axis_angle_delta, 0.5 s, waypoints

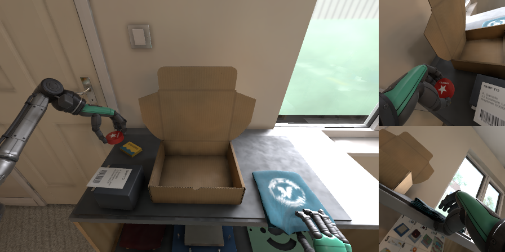R 402 -284 824, 91 1 -42, 42 -1 91, 36, tips 15 19 124, 21 70 125, 4 70 125, -12 71 122, -28 90 109. L 602 307 955, -12 -19 -98, -74 68 -4, 50, tips 15 -14 124, 21 -80 126, 4 -79 125, -13 -72 122, -27 -74 109. Base. Camera 155 6 1301, 83 6 -55, 6 -100 -1

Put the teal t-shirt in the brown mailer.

right position: -0.2 0.0 0.8; gripper: 2.0; thumb: 0.0 0.7 0.0; index: 0.0 -1.0 0.0; middle: 0.0 -1.0 0.0; ring: 0.0 -1.0 0.0; little: 0.0 0.0 0.0
left position: 0.0 0.0 0.0; gripper: 3.5; thumb: 0.3 -3.5 -0.9; index: -0.1 2.2 -0.4; middle: 0.0 1.3 -0.3; ring: 0.0 0.0 0.0; little: 0.0 0.0 0.0
base: 0.0 0.0 0.0
